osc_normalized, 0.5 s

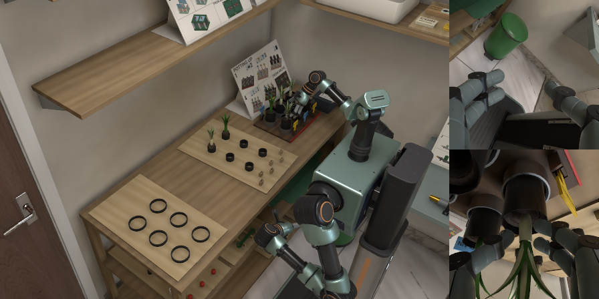R 568 -453 118, 35 42 -84, -81 59 -4, 21, tips 0 -20 146, 12 19 147, -12 18 147. L 207 51 14, -8 -84 -53, -73 -31 60, 44, tips 0 31 145, 12 -30 147, -12 -30 147. Base. Camera -242 1081 1409, 46 -58 -67, -78 -62 0

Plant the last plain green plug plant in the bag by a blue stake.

[-0.064, -0.086, 0.084, 0.000, 0.000, 0.000, 0.62, 0.000, 0.000, 0.000, 0.000, 0.000, 0.000, 0.000, 0.000, 0.000, 0.000, 0.000, 0.000, 0.000, 0.000, 0.000, 0.29, 0.000, 0.000, 0.000, 0.000, 0.000, 0.000, 0.000, 0.000, 0.000, 0.000, 0.000, 0.000]
